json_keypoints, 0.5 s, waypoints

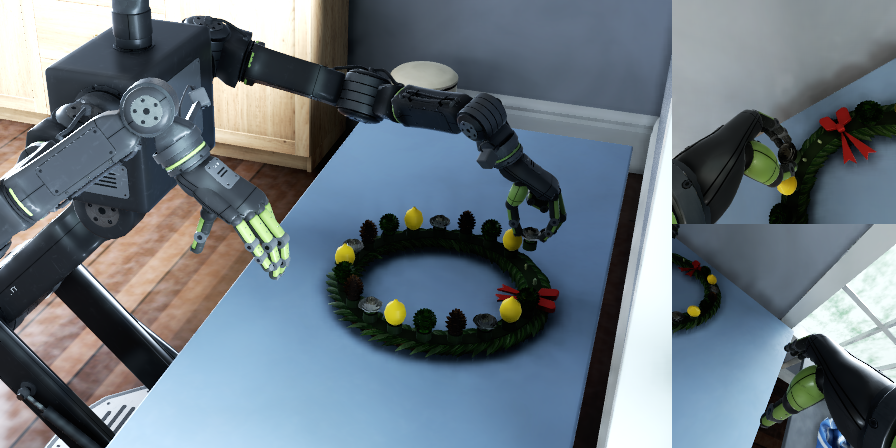R 382 -412 1075, 0 0 -100, 100 0 0, 96, tips 15 -12 123, 21 106 124, 4 106 125, -13 107 122, -28 104 102. L 698 117 881, 0 -1 -100, -99 -12 1, 28, tips 15 -26 124, 23 -68 125, 6 -69 125, -10 -43 56, -22 -42 51. Base. Camera 847 -1455 1775, -26 83 -50, 95 31 2
{"right": {"points": [382.0, -412.1, 1195.3, 323.6, -412.1, 1075.5, 439.6, -412.0, 1075.1], "thumb": [15.0, -12.0, 123.1], "index": [21.1, 105.7, 124.2], "middle": [4.0, 106.3, 125.3], "ring": [-12.5, 106.7, 121.6], "little": [-28.1, 104.4, 102.2]}, "left": {"points": [698.2, 117.9, 1000.8, 673.8, 114.1, 880.9, 721.5, 119.9, 880.6], "thumb": [15.1, -25.6, 124.0], "index": [23.4, -68.0, 125.2], "middle": [6.1, -69.2, 125.1], "ring": [-10.0, -42.7, 55.6], "little": [-21.9, -41.7, 50.9]}, "base": [0.0, 0.0, 0.000]}

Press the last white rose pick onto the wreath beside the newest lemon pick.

{"right": {"points": [382.2, -411.7, 1195.4, 323.9, -411.8, 1075.5, 439.9, -411.7, 1075.2]}, "left": {"points": [698.1, 117.7, 966.6, 681.3, 114.6, 846.7, 713.9, 118.6, 846.5], "thumb": [16.2, -43.9, 118.9], "index": [22.2, -58.8, 122.9], "middle": [5.8, -58.9, 121.7], "ring": [-10.1, -43.0, 55.3], "little": [-21.5, -41.7, 50.9]}, "base": [0.2, -0.1, 0.000]}
